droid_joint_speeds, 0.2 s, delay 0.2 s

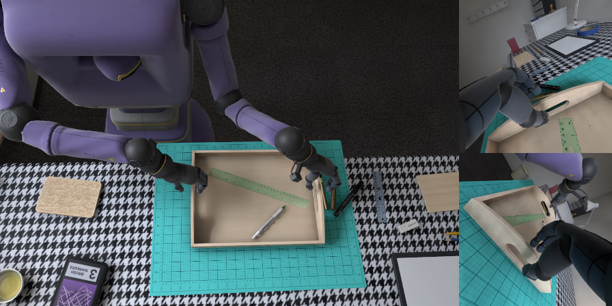R joints 80 -7 -90 73 57 -42 -9, 490 208 72, 34 9 -94, -2 100 9, 36, tips 17 13 106, 26 65 107, 7 65 107. L joints 30 10 32 104 154 86 -125, 496 578 79, 34 8 -94, 2 -100 -8, 36, tips 17 -13 106, 26 -65 107, 7 -65 107. Torso joints 263. Camera 776 269 1004, -39 5 -92, 4 100 4

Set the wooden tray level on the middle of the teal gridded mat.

[-0.06, -0.05, -0.02, -0.16, 0.05, 0.08, -0.12, 0.74, 0.000, 0.011, 0.000, 0.000, -0.018, 0.000, 0.000, -0.018, 0.000, -0.01, -0.01, -0.01, -0.13, -0.01, -0.12, 0.07, 0.74, 0.000, -0.011, 0.000, 0.000, 0.018, 0.000, 0.000, 0.018, 0.000, 0.000]
